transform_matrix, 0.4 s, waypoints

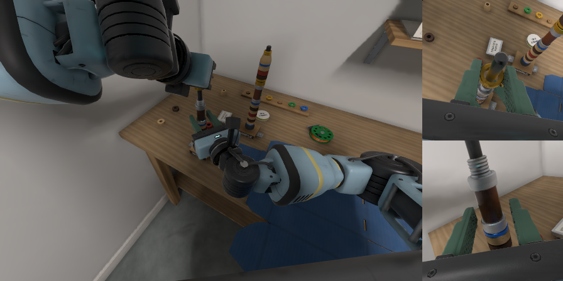R 566 -15 953, 94 33 0, 33 -94 0, 42. L 564 -15 1064, 69 -32 -64, -43 -90 0, 28. Base. Head -6 49. Camera 208 -8 1259, 66 -7 -75, -10 -99 0
right matrix: -0.001 0.332 0.943 0.566 0.000 -0.943 0.332 -0.015 1.000 0.000 0.001 0.953; gripper: 0.042
left matrix: 0.581 -0.428 0.692 0.564 -0.278 -0.904 -0.325 -0.015 0.765 -0.004 -0.645 1.064; gripper: 0.028
base: 0.000 0.000 0.000
head: -0.101 0.851

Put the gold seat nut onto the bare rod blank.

right matrix: -0.001 0.332 0.943 0.566 0.000 -0.943 0.332 -0.016 1.000 0.000 0.001 0.953; gripper: 0.013
left matrix: 0.582 -0.428 0.692 0.563 -0.278 -0.904 -0.326 -0.015 0.765 -0.003 -0.645 1.037; gripper: 0.025
head: -0.101 0.849
